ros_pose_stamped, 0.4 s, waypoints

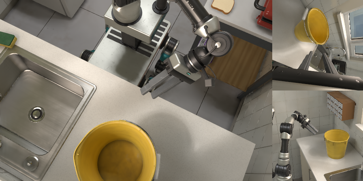R 439 321 352, 62 -47 -63, 30 -60 75, 46. Camera 689 396 1139, -28 -14 -95, -46 89 0
pose: {position: {x: 0.4385, y: 0.3211, z: 0.3519}, orientation: {x: 0.859, y: 0.275, z: 0.248, w: 0.355}}
gripper: {position: 0.0457}

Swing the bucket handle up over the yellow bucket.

pose: {position: {x: 0.4840, y: 0.4102, z: 0.2903}, orientation: {x: 0.709, y: 0.380, z: 0.358, w: 0.474}}
